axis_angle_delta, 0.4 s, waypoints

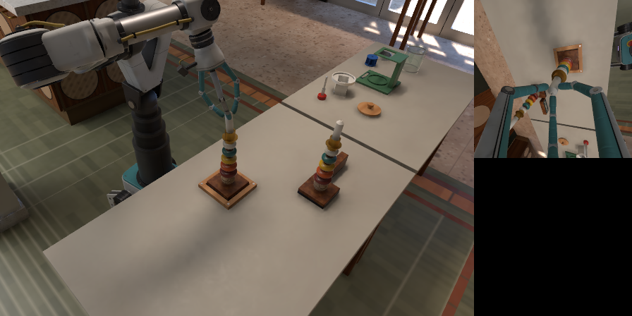R 487 -128 308, 34 8 -94, -62 76 -17, 23, tips 0 -17 199, 17 10 199, -15 8 200. Base. Camera 912 -789 864, -37 63 -68, 84 54 5

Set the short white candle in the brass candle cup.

position: -3.2 -0.7 8.5; rotation: 0.35 0.29 0.89 0.4; gripper: 5.5; thumb: 0.0 -1.7 0.0; index: 1.4 0.7 0.0; middle: -1.5 0.9 0.0
base: 0.0 0.0 0.0
